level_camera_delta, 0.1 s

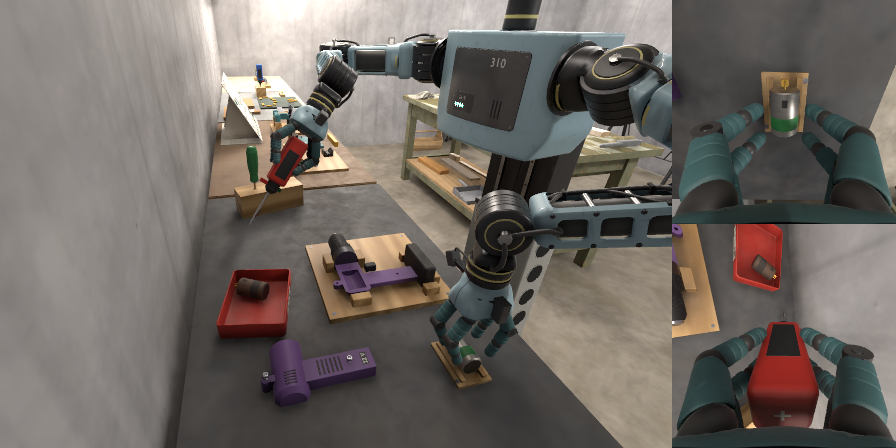R -108 268 738, -51 77 -39, -80 -59 -11, 33, tips 19 -25 130, 19 24 130, -19 24 130, -19 -27 130. L 214 436 390, 0 100 1, 97 0 25, 42, tips 19 29 131, 19 -29 131, -19 -29 131, -19 29 132. Base. Camera 489, 1 49 87, 100 -1 0

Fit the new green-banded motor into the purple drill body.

R501499500500500500486t499526489i500461479m500461479r500540480 L501518501500500500499i500500500m500500500r500500500 B500500500
